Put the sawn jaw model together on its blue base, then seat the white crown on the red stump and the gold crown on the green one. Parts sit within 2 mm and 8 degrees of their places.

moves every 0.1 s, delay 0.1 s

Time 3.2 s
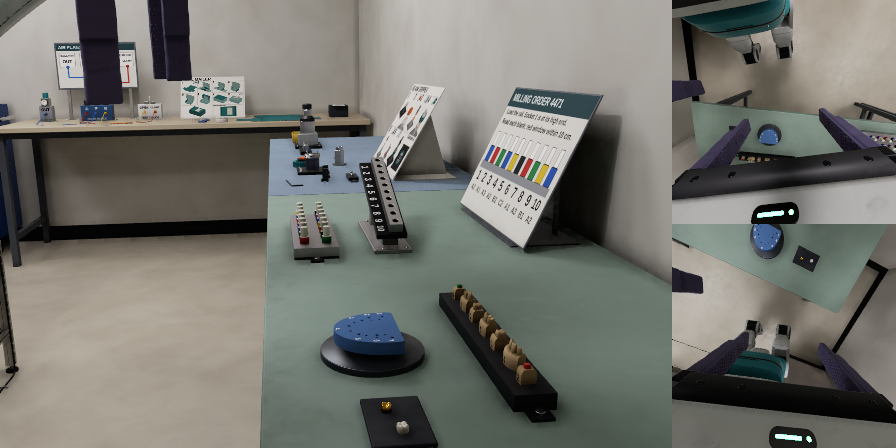C514 R453507383500600500534500406128e480474321 L454504439500600500466500594128e409460495

hold
B505500497
B517500488
B532499477
B545499469
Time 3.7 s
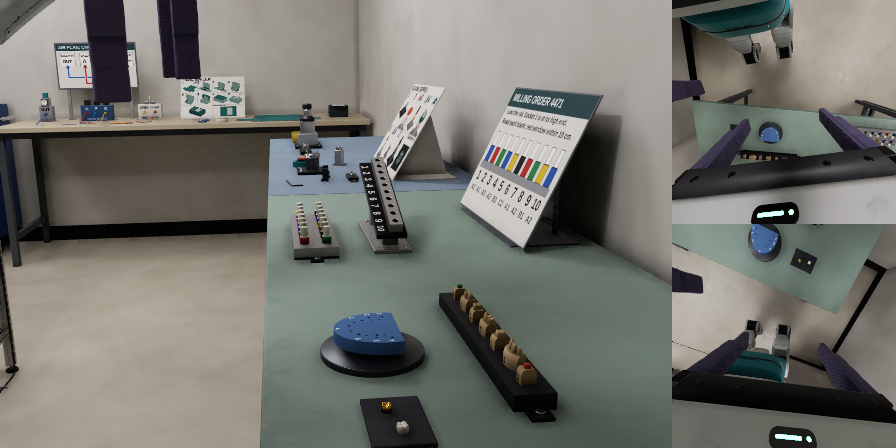C514 R457506382500600500532500405128e482474321 L459504438501600500468500595128e414460495

B552498464
B553498463
L500500499 B548499467
R499500499 B537499474
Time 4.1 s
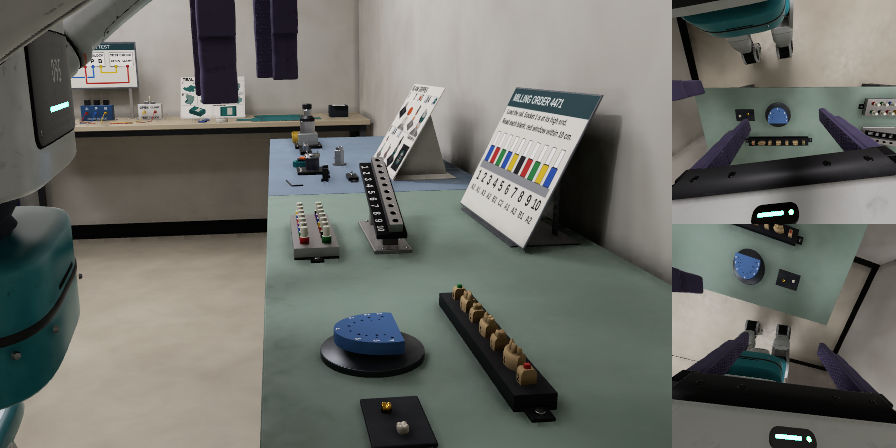C514 R479507380500600500521500402128e495474317 L487504436500600500478500598128e446460497

B522499483
L497499500
hold
R498499501
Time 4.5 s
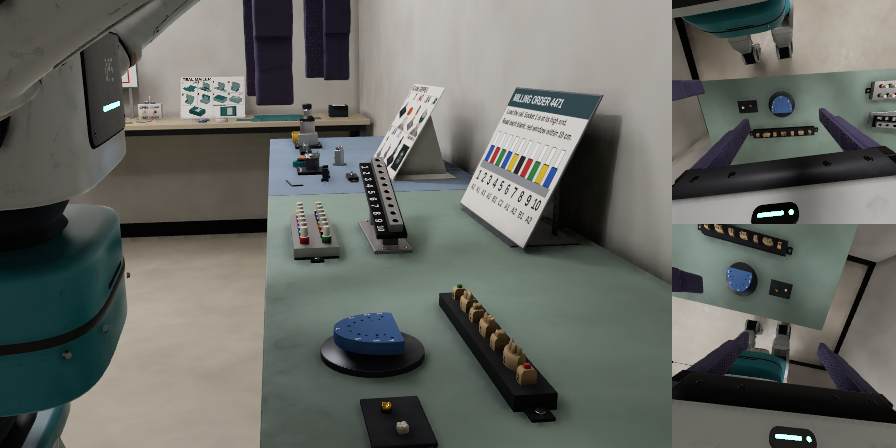C514 R486507378500600500517500401128e502474314 L497504433500600500483500598128e463460496

hold
hold
hold
hold
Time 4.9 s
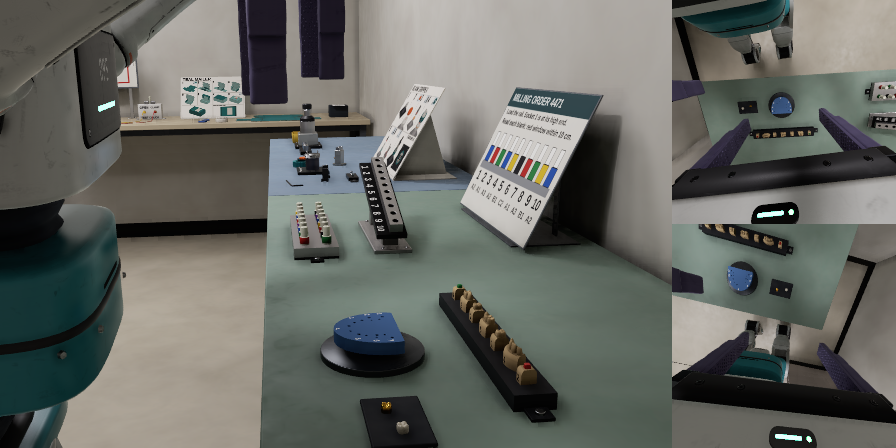C514 R486507379500600500517500402128e501474314 L496504434500600500482500598128e462460496

R499500494 L503500500500495500500
R499500487e494499486 L507500500500490500500
R498500479e487495475 L511500499500484500500
R496500473e480493467 L514501498500479500500
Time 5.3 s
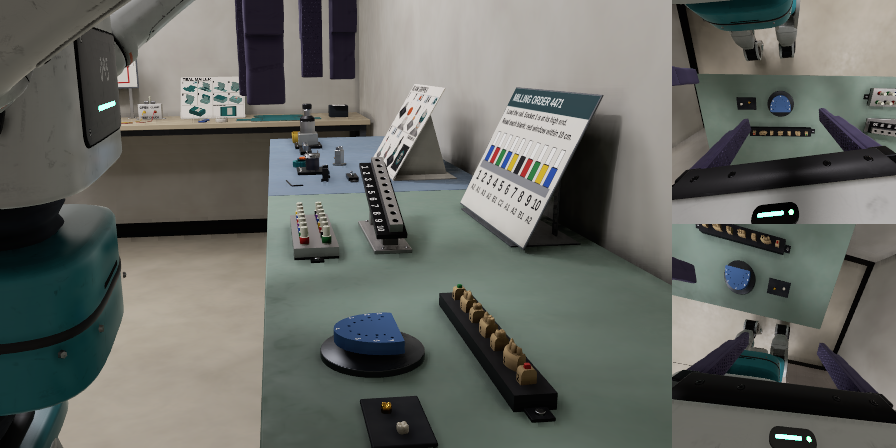C514 R485507375500600500517500401128e500474311 L498504434500600500472500596128e462459496

R496500468e475494462 L516507498500475500500
R496500464e471497461 L519515499500472500500
R495500462e469500461 L521524499500469499500
R495500461e467503463 L522532499500467499500
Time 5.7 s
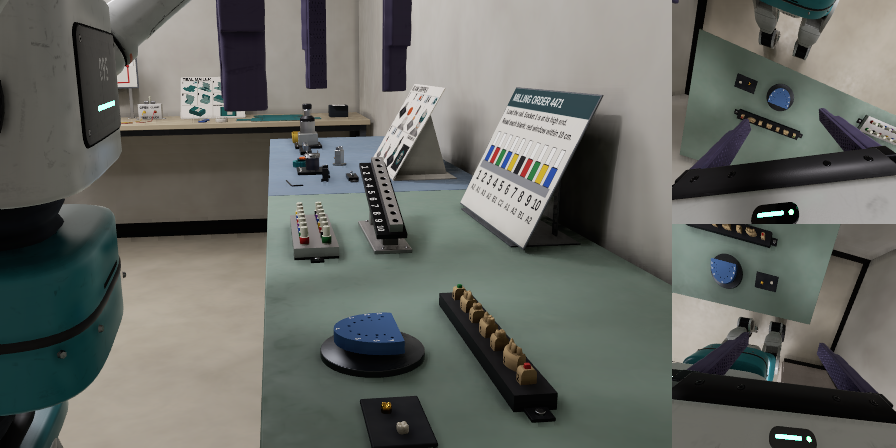C514 R484507360500600501517501402128e489472294 L506509433500600500436500577128e463459493

R495500462e469507467 L521538498500467500500
R495500463e468508471 L522542498500467500500
R496500467e464503474 L521542499500468499500
R497499471e463500479 L520541499500470499500
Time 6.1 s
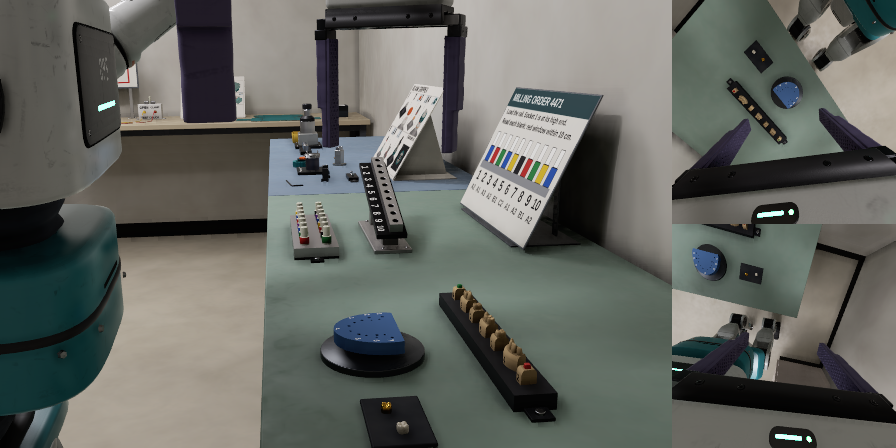C514 R481507344500600501517501402128e475475279 L515526432499600500407499536128e468462491

R497499478e470499485 L517539499500474499500
R498500484e478499491 L515535499500477500500
R499500492e488498496 L512526499499483500500
L508519500499488499500
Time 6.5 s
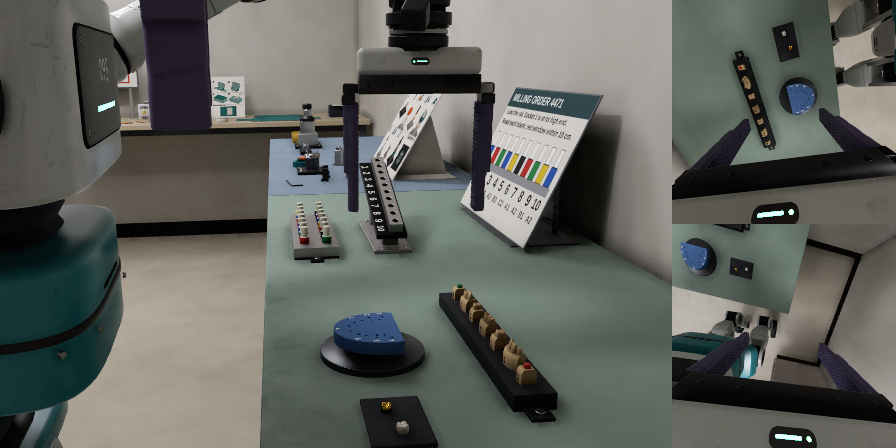C514 R480507335500600501517501402128e461475271 L523542432499600501400499498128e473467488

L504511500500494499500
L501506500
hold
hold
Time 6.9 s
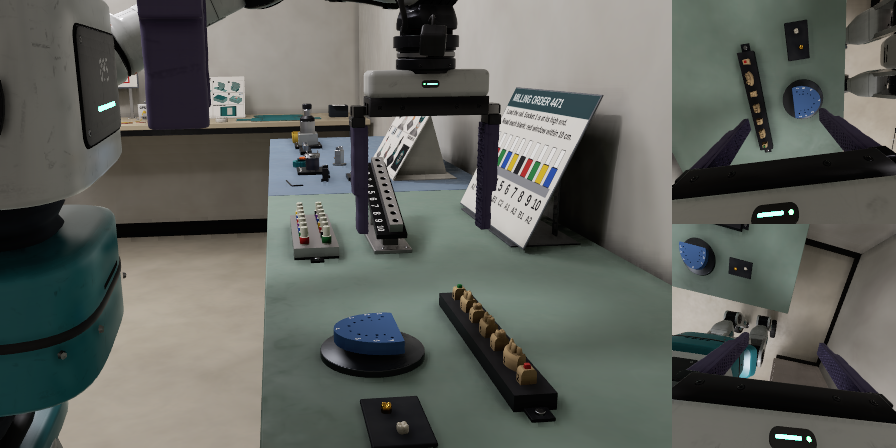C514 R480507335500600500517500402128e461475271 L524547432500600500400500490128e475469487

hold
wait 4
L508500493500500500460
L516500486500500500460
L524501479500500500460
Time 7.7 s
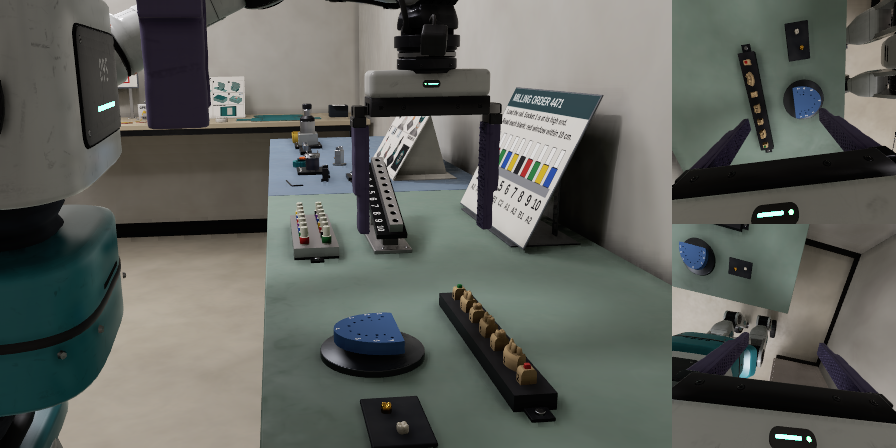C514 R480507335500600500517500402128e461475271 L526546431500600500400500490128e475469486

L530502475
L533508473500500499460
L533517474500500499460
L527526478500500499463
